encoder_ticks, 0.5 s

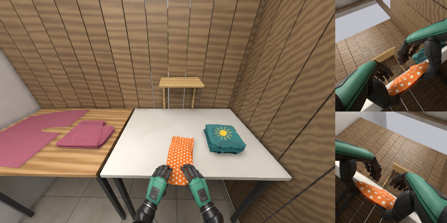R joints 19 40 -71 98 -103 -43 138, 434 -18 815, 74 45 -50, 44 25 87, 68, tips 15 6 124, 21 88 125, 4 88 126, -12 89 122, -27 87 110. L joints -2 33 -49 100 -108 -42 128, 428 62 809, 83 -24 -51, -49 15 -86, 50, tips 15 -14 124, 21 -79 126, 4 -80 126, -13 -80 122, -28 -82 109. Torso joints 291. Base. Camera 126 14 1369, 84 13 -52, 15 -99 -1
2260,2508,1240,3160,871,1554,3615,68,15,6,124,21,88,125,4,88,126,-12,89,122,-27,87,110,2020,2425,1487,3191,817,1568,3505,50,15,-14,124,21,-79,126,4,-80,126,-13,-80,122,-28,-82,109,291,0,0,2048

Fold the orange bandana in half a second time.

2247,2522,1248,3189,898,1570,3585,48,15,15,124,21,77,125,4,78,126,-12,79,122,-28,86,109,2001,2432,1499,3220,845,1586,3473,32,15,-22,124,21,-68,126,4,-69,125,-13,-69,122,-28,-74,109,291,0,0,2048
